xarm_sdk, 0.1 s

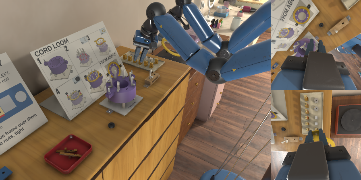R 600 -308 1194, 43 -8 -90, -18 -98 0, 23. L 657 -33 1198, 30 -9 -95, -92 -28 -27, 18. Camera 464 869 1676, 18 -80 -58, -97 -23 2
right.set_servo_cartesian([599.6, -308.2, 1193.5, -179.9, -26.1, -10.2])
right.set_gripper_position(212)
left.set_servo_cartesian([657.3, -33.3, 1197.9, -164.4, -9.4, -75.9])
left.set_gripper_position(164)

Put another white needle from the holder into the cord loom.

right.set_servo_cartesian([599.4, -307.9, 1193.7, -179.9, -26.0, -10.1])
right.set_gripper_position(86)
left.set_servo_cartesian([640.4, -55.3, 1197.7, -167.6, -15.4, -57.2])
